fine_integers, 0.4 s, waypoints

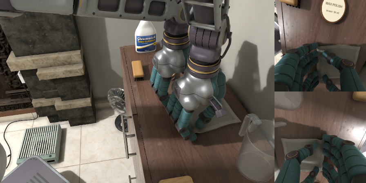R 592 -562 30, 3 -2 -100, -81 59 -3, 18, tips 0 -25 232, 37 20 234, 0 21 234, -37 22 234. L 678 -440 29, 3 -3 -100, 81 -58 4, 16, tips 0 24 232, 37 -21 234, 0 -20 235, -37 -20 235. Camera 97 -714 631, 58 46 -67, 59 -81 -4
59181,-56223,2950,-14147,27870,-444,1752,0,-2517,23157,3685,2039,23446,0,2065,23440,-3685,2157,23432,67762,-44000,2950,27603,14119,263,1624,0,2439,23199,3685,-2078,23441,0,-2015,23454,-3685,-1990,23464

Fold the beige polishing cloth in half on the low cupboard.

59064,-56178,2731,-14158,27914,-355,456,0,-1926,23153,3685,1266,23449,0,1278,23444,-3685,1530,23431,67631,-43874,2620,27653,14151,220,185,0,1698,23198,3685,-1289,23444,0,-1232,23457,-3685,-1206,23468
